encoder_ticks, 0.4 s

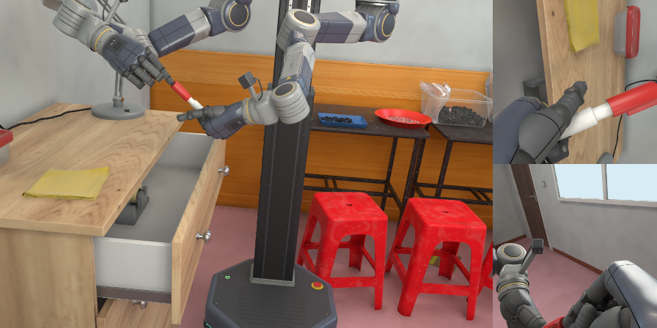R joints 53 72 -50 53 113 -93 -18, 551 -289 1169, -29 69 -67, 85 50 15, 0, tips 21 44 80, 17 47 124, 6 44 74, -10 40 66, -22 39 59. L joints -44 84 117 39 138 95 -159, 465 -239 1095, -72 -69 13, -38 54 75, 0, tips 65 -96 80, 22 -41 58, 5 -42 52, -13 -42 50, -29 -43 49. Torso joints 667. Camera 1514 -71 1371, -93 -4 -36, -7 100 6
2648,2864,1481,2645,3330,988,1841,0,21,44,80,17,47,124,6,44,74,-10,40,66,-22,39,59,1543,3001,3380,2495,3618,3129,236,0,65,-96,80,22,-41,58,5,-42,52,-13,-42,50,-29,-43,49,667

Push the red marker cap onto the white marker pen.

2652,2836,1468,2684,3318,996,1848,0,21,44,80,16,52,126,6,43,75,-10,40,66,-22,39,60,1550,3008,3368,2461,3614,3125,244,0,65,-95,80,22,-43,57,5,-45,53,-12,-43,48,-29,-44,49,667
